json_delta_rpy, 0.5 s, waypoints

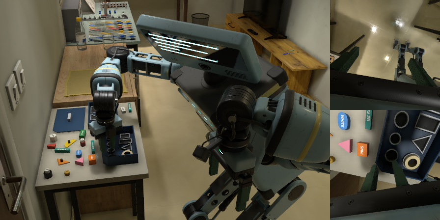R 459 -200 855, 2 -5 -100, -96 -28 0, 32. L 297 361 1095, 0 0 -100, 0 -100 0, 110. Base. Camera 636 839 1641, -32 -80 -52, -93 37 0

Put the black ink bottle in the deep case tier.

{"right": {"position": {"x": 158.2, "y": -2.3, "z": 0.5}, "rotation": {"roll": -7.6, "pitch": -2.4, "yaw": 33.1}}, "left": {"position": {"x": 0.0, "y": 0.0, "z": -0.2}}, "base": {"forward": 0.1, "left": 0.4, "turn_left": 0.0}}
